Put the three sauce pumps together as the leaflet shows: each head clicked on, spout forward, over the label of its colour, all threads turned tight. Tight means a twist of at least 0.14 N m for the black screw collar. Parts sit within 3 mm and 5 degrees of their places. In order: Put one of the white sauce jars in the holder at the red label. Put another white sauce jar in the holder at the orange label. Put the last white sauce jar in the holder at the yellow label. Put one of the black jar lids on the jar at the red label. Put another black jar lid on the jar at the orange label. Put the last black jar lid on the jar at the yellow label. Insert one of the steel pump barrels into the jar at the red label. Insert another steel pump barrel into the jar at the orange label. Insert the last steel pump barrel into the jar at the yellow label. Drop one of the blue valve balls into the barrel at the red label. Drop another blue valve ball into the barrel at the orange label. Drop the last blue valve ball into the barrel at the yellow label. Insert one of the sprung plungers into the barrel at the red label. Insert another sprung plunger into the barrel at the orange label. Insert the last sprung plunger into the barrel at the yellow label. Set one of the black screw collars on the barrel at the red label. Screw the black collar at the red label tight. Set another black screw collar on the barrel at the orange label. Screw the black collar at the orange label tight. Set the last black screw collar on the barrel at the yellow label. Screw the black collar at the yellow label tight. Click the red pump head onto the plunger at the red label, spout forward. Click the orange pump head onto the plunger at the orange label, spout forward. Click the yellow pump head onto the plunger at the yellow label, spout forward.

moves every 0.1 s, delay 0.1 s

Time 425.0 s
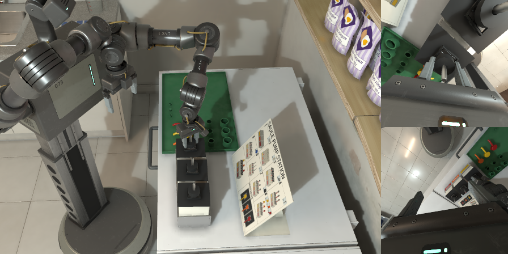C548 R440728482500600500558500581110e407647429 L500814505500600500408500461045e516711554

L500500501500557500500
L500500500500557499500
L500500500500557499500e500502500
L500500500500556500500
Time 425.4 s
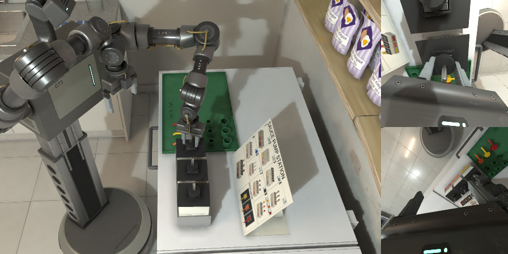C548 R440728482500600500558500581110e407647429 L500814505500600500408500540045e516710553

L500500500500556500500
L500500500500557500500
L500500500500557500500
L500500500500553500500e499493495
